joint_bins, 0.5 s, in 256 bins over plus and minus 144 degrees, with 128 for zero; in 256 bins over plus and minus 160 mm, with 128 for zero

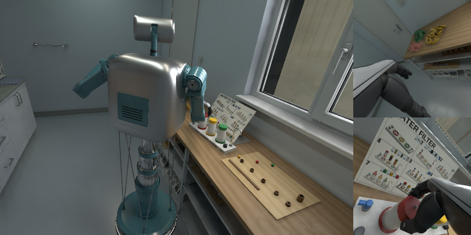R joints 28 2 -24 89 -27 -109 80, 492 -223 147, 0 0 -100, 37 -93 0, 52, tips 10 11 124, 25 77 125, 7 80 126. L joints -22 47 46 124 62 -83 1, 329 482 281, 0 0 -100, -100 0 0, 96, tips 15 12 123, 21 -106 124, 4 -106 125. Torso joints 429. Base. Camera -847 -486 741, 85 31 -43, 38 -92 8

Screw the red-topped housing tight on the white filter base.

128 128 128 128 128 128 128 188 126 113 128 129 143 128 129 142 129 128 128 128 128 128 128 128 255 128 128 128 128 128 128 128 128 128 128 128 128 128
